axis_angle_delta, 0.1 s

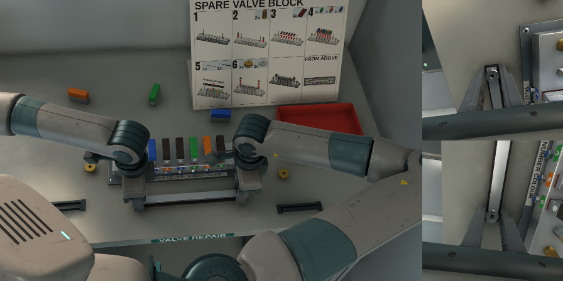R 411 -367 813, 0 0 -100, 100 -1 0, 26. L 413 -117 814, 0 0 -100, 100 -1 0, 26. Base. Camera -112 -177 1854, 55 -11 -83, -11 -99 5

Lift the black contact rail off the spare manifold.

right position: 0.0 0.0 0.0; rotation: 0.72 0.70 0.01 0.1; gripper: 6.6
left position: 0.0 0.0 0.0; rotation: 0.50 -0.47 -0.73 0.2; gripper: 1.6
base: 0.0 0.0 0.0
